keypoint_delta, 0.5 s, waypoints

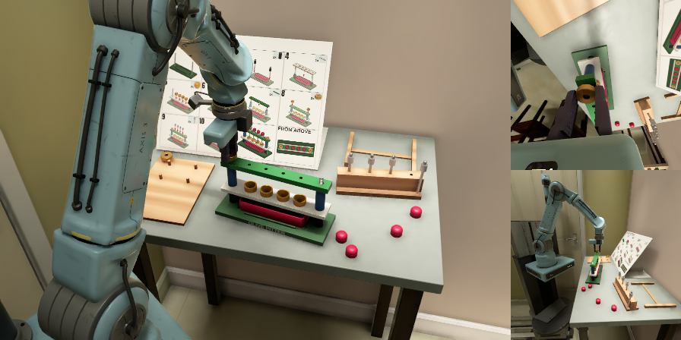R -67 586 822, 0 100 0, 40 0 92, 27. Base. Camera 736, -2 62 79, 100 3 0

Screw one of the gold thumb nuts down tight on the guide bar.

R508501489482500541519500462 B500500500
